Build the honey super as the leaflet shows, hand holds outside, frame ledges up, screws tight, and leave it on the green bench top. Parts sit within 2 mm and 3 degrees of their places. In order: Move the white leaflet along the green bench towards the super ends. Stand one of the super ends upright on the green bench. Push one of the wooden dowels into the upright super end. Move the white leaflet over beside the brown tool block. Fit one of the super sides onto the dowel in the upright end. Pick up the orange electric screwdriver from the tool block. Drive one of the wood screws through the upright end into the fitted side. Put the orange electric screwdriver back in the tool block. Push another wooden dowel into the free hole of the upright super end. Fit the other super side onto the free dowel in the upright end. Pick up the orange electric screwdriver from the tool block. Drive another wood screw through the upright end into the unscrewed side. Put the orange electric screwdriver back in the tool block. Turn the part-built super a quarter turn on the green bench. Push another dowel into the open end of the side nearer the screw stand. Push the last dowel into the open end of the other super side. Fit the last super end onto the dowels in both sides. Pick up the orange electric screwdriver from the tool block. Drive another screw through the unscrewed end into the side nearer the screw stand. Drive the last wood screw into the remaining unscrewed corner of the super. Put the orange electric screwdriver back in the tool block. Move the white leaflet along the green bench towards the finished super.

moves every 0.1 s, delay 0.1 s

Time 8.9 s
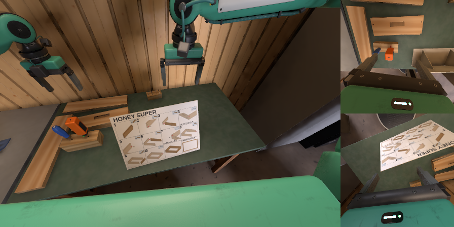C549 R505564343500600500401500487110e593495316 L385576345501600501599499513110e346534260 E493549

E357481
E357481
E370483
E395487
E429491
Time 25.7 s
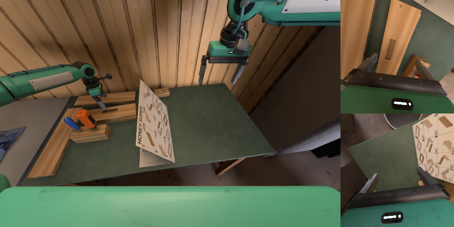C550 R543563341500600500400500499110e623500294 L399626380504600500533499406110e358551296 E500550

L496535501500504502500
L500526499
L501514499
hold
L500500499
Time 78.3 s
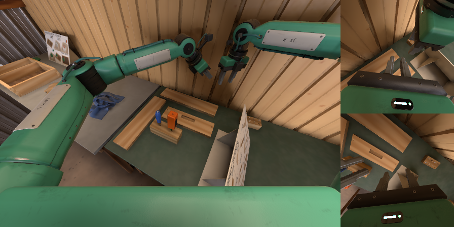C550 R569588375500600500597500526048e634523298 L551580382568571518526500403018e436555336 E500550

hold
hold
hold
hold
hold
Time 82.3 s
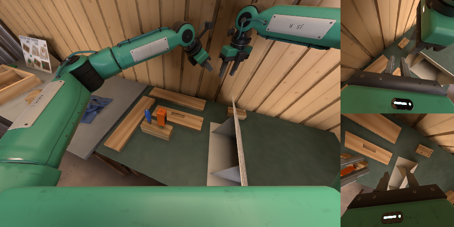C550 R567577375500600500596500527048e626519305 L549571382568571518526500403018e427550333 E500550

B473545434
B471549427
B470552424
B469553422
B469554420
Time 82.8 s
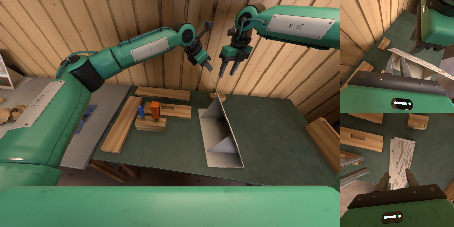C550 R567577375500600500596500526048e626519303 L549571383568571518526500403018e428550334 E500550

B470553423
B471550427
B473544434
B476539441
B480533451
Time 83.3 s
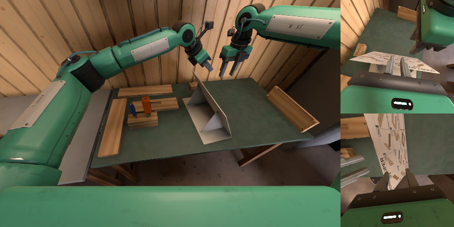C550 R567577376500600500596500526048e627519304 L550571383568571518526500403018e429550335 E500550

B485525463
B489517474
B494509487
hold
hold
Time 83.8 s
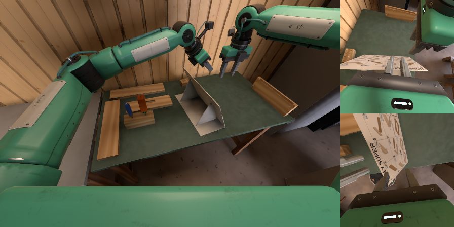C550 R567577376500600500596500526048e627519304 L550571383568571518526500403018e429550335 E500550

hold
hold
hold
hold
hold
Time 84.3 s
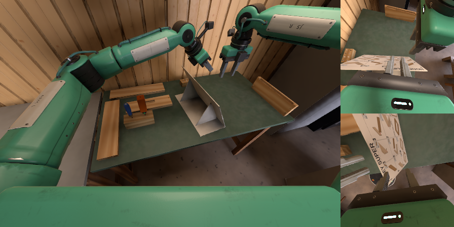C550 R567577375500600500596500527048e627519303 L549571382568571518526500403018e428550334 E500550

hold
hold
hold
L478499498
L456499498
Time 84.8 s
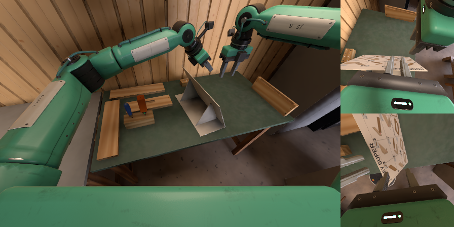C550 R567577375500600500596500527048e627519303 L549571382568571518526500403018e428550334 E500550

L445498499
L446498499e456506490
L448500498e458505488
R498498500501500499503 L449500498e460506488
R483492508503499493500 L449500498e462507486
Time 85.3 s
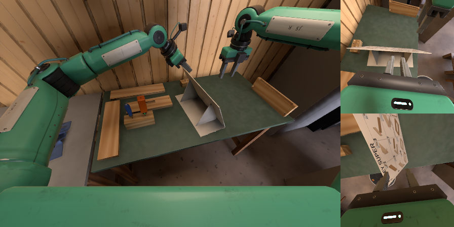C550 R567578375500600500596500526049e627519303 L522572382568571519526500404018e406554330 E500550

R465484517505497487504 L448498499e463505484
R453488521506496483500 L446499499
R452498522506496482500 L445499499
R456512521506496482500 L448499498
R462522519506497483500 L451500498e469504479
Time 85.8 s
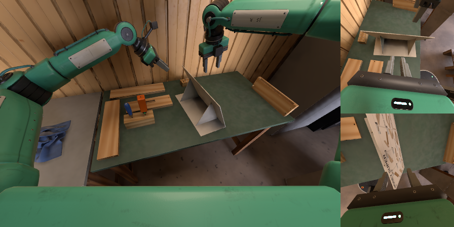C550 R547575386528595510590470531055e600511317 L492570382568571519526500404018e383557318 E500550

R468531517506497483500 L453499498
R474532513505497485500 L457499498
R484523507504498490500 L473499498
R495507502502499497500 L491499499
hold
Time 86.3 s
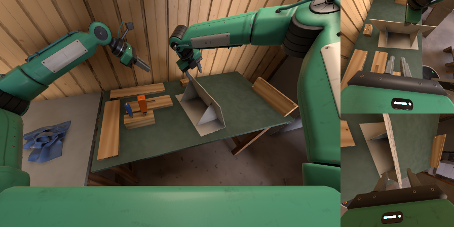C550 R535588392547586518580449531055e581515325 L475571382569570519526500403018e373559310 E500550

hold
hold
hold
hold
hold
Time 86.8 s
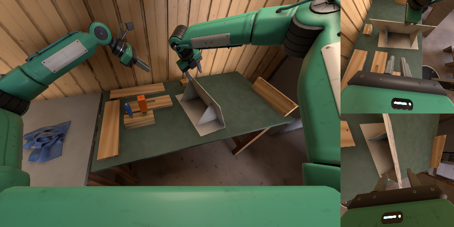C550 R535588392546587518581450532055e580515325 L475571382568571519526500403018e372559310 E500550

hold
hold
hold
R502500499 L502499499
R504500499 L504499499
R505500499 L505499499
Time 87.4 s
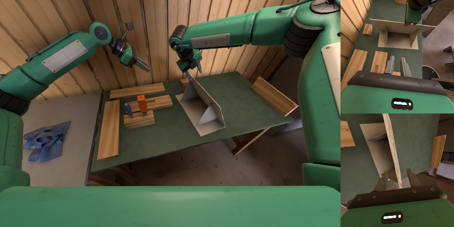C550 R535588392546587518581450532055e580515325 L475571382568571519526500403018e372559310 E500550

R504499499
L502499498
hold
hold
R505511500
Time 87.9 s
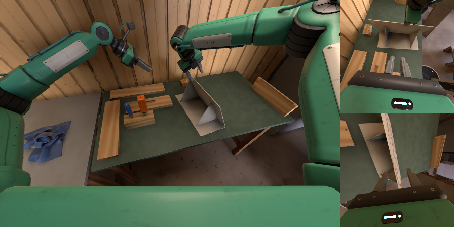C550 R536588393546587518581450532055e581515325 L476571382568571519526500403018e373559311 E500550

R508522501
R512528503
R514526504
R515525504
R514523504e501512504
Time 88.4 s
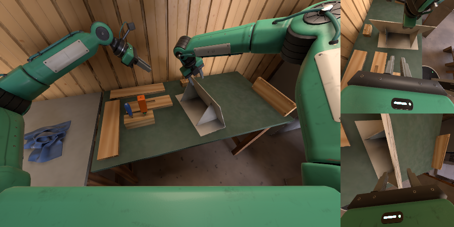C550 R540598394546587518581450532055e583521327 L476571382568571519526500403018e373559311 E500550

R509514502e499507502
Re498505502
hold
R501499499500500500460
R501499499500500500460
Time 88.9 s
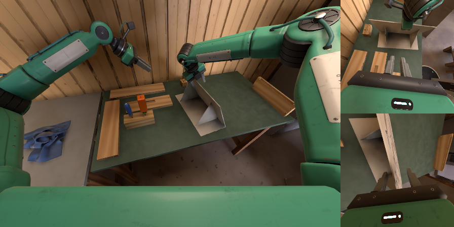C550 R544604395546587518581450532055e585523327 L476571382568571519526500403018e373559311 E500550

R501499499500500500460 L501499499
R500499499500500500471
hold
hold
R501498498
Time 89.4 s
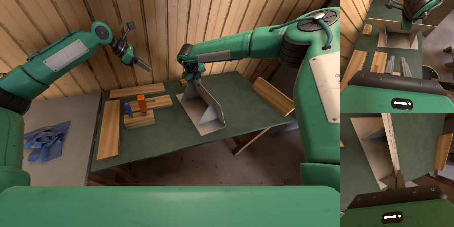C550 R544605395546587518581450532003e584523327 L476571382568571518526500403018e373559310 E500550

hold
hold
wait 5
R500497498
hold
hold
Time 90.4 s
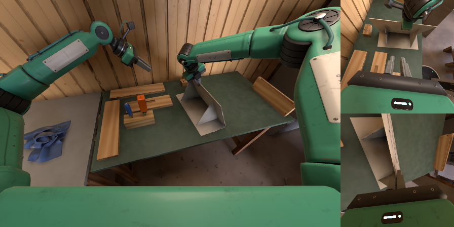C550 R544604395546587518581450532002e585523327 L476571382568571519526500403018e373558311 E500550

R500498499
hold
R501497499 L499499501
R501488498 L488499513
R500478497501501500500 L477499526
R497473489501505501500 L471499534e507498506
R494475479501509503500 L470499535
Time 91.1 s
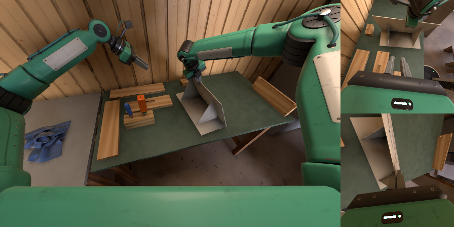C550 R543600395546587518581451532002e585521327 L471571388568571518526500403018e373559311 E500550

R491480471501514504500 L470498534
R489486466501517504500 L472499533
R487490464500518504500 L472499533
R485490464500518504500 L474499530
R483491465500518504500 L485499518
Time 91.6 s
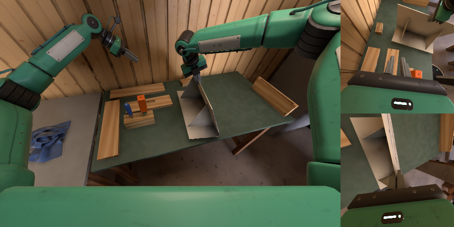C550 R538591379542591505590458506002e588515323 L453571409568571518526500403018e380558316 E500550

R481491465500518504500e495493498
R480491465500519503500
R479491466500519502500 L500498498
R477493468499519502500 L500499499500500500500
R475494469499519502500 L501499499
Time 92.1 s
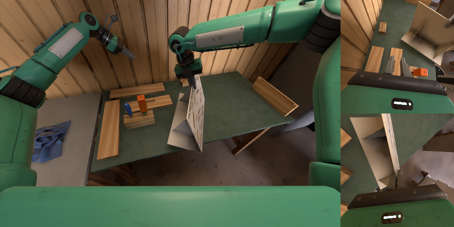C550 R527587361536593492589463474002e586511322 L451571412568571519526500403018e381558317 E500550

R474495471499518501500
R473495471498518500500
R471495472498519500500
R470496474498519500500
R469498477498518499500
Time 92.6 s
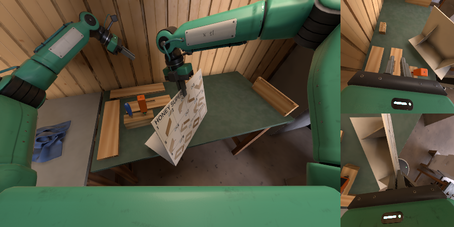C550 R514585348529593478577464448002e580509322 L451571412568571518526500403018e381558317 E500550

R467499479497518499500
R466501484497518498500
R465502488497518498500e469504504
R465505494497519497500
R466507501497519497500
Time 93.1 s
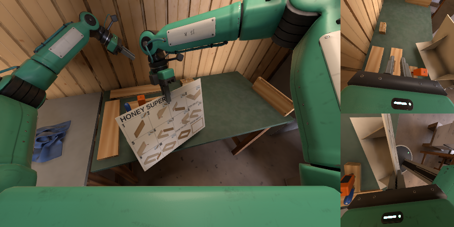C550 R496586339522591465554459427002e567509324 L451571412568571518526500403018e381558317 E500550

R470510510496518497500
R475512517496517497500
R483517518497514497500
R490522514498510498500
R497526507498505499500
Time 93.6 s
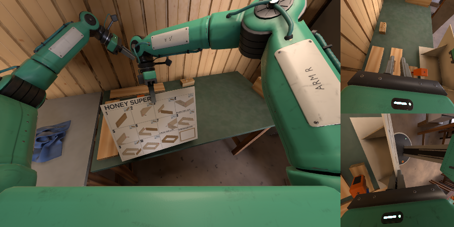C550 R480594345513587453524451416002e552520328 L451571412568571518526500403018e382558317 E500550

R500525501
R502517499
R502508499
R501504499500500500500
R501504498
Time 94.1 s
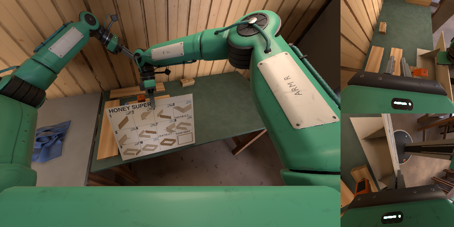C550 R480603347513587452522450416002e551525330 L451570412568571518526500403018e382558317 E500550

hold
hold
hold
R501498499499500500500
hold
hold
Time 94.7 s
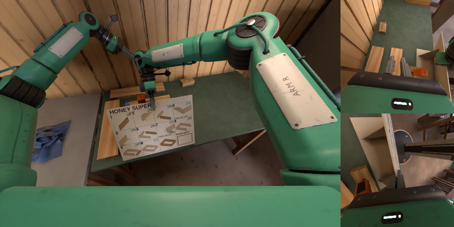C550 R480605347513587452522450416002e550526330 L451570412568571518526500403018e382558317 E500550

hold
hold
R502499498
hold
R502499499
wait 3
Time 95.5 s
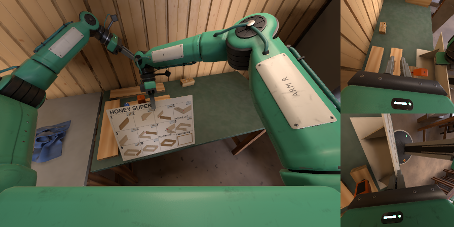C550 R480605347513586451522450416002e551526330 L451570412568571518526500403018e382558317 E500550

R501499499
R501501499
hold
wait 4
L481499499e496496498
R502500498500500500540 L462499499
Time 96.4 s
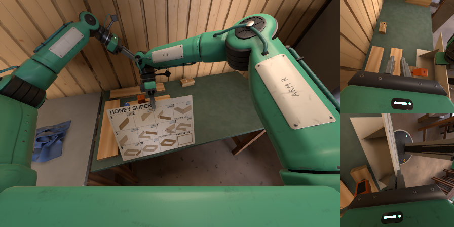C550 R480605347512587451522450416002e550526330 L451570412568571518526500403018e382558317 E500550

R501500498500500500540 L451498498
R501500498500500500540 L453499498
R502499499500500500530 L453498498
R502497500 L454499498
R499486506 L455499498e496494497
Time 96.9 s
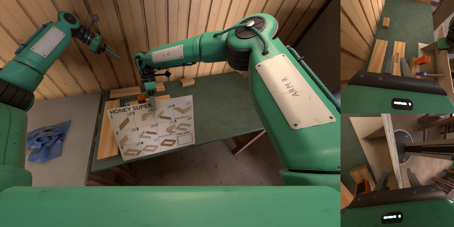C550 R480606347513587451522450416056e551526330 L428570412568570519526500403018e375557312 E500550

R497473512 L454499498
R496467516 L455498498
R497464516 L459499498
R498459512 L476499498
R500453507 L493498498
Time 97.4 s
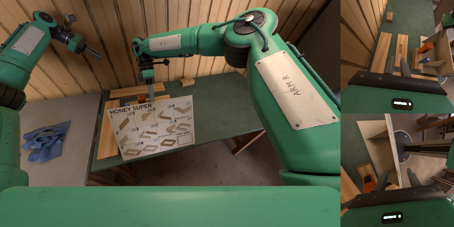C550 R478591354513587451522450416056e547522328 L402571412569570519526500403018e373554311 E500550

R501449501
R502452497
R501470496
R501489497
hold
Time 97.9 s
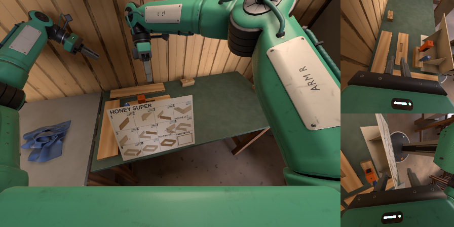C550 R478570355512587452522450416056e546514325 L401570412568571519526500403018e373554311 E500550

hold
hold
hold
hold
hold
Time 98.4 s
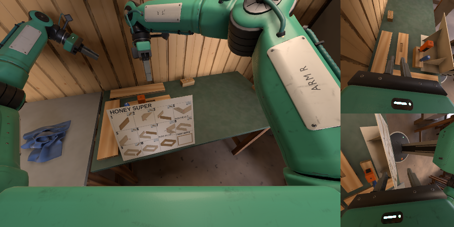C550 R478570355513587451522450416056e546514325 L401570412568571519526500403018e373554311 E500550

hold
B501499505
B503496513
B506492522
L501499499 B508489531
B510487541
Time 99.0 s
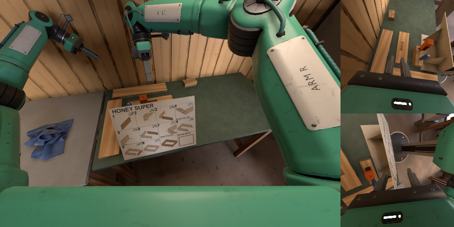C550 R478570355513587452522450416056e546514325 L401570412568571519526500403018e373554311 E500550

B512485549
B514483556
B516481563
B518478570
B519477575
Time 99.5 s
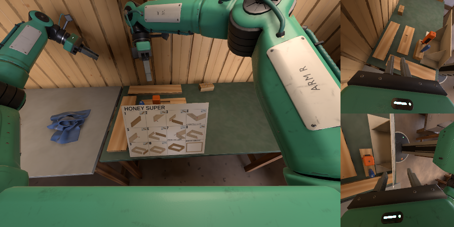C550 R478570355513587451522450416056e544514327 L401570412568571519526500403018e372554308 E500550

B520476578
B521475581
B522474583
B522475583
B522474585
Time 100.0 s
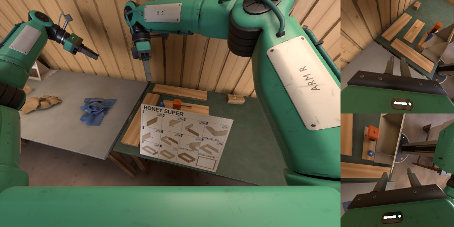C550 R478570355513586451522450416056e546514325 L401570412568571519526500403018e373554311 E500550

B521475582
B520476580
B520477576
B518478571
B517479566
